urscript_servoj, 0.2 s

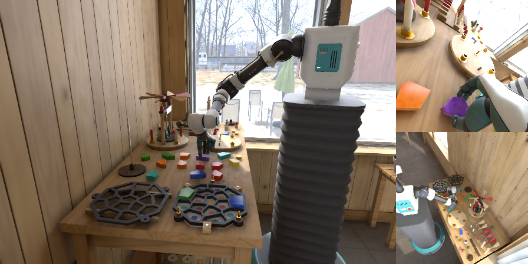R joints -21 52 97 57 -110 -169, 152 -510 26, 0 0 -100, -100 9 0, 37, tips 16 19 124, 24 70 125, 6 71 125, -10 41 58, -21 40 52. Torso joints 461. Base. Camera 1229 -104 489, -89 -36 -29, -37 93 0
servoj([-0.3602, 0.9137, 1.6896, 0.9968, -1.9167, -2.9458])
rq_move(157)
set_thumb([0.016, 0.019, 0.124])
set_index([0.024, 0.070, 0.125])
set_middle([0.006, 0.071, 0.125])
set_ring([-0.010, 0.041, 0.058])
set_little([-0.021, 0.040, 0.052])
set_torso([0.461])
set_base([0.000, 0.000, 0.0000])

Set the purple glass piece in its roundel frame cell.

servoj([-0.3930, 0.9696, 1.7330, 1.0615, -1.8996, -2.9054])
rq_move(195)
set_thumb([0.016, 0.031, 0.122])
set_index([0.023, 0.065, 0.124])
set_middle([0.006, 0.064, 0.123])
set_ring([-0.010, 0.041, 0.057])
set_little([-0.021, 0.041, 0.051])
